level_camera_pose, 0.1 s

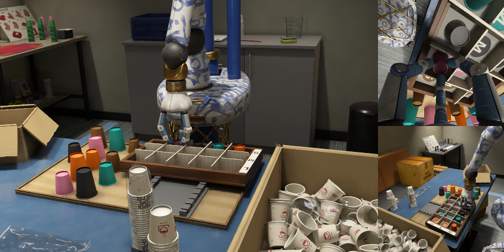R -53 480 1201, -1 100 -9, -39 -9 -91, 29, tips 0 -23 146, 20 10 147, -19 10 147. Base. Camera 546, -1 34 94, 100 4 0
R487620550499600491461491409029t500500500i500500500m500500500 B500500500

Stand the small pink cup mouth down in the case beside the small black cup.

R487620550499600491461491408031t500501500i501502500m499501500
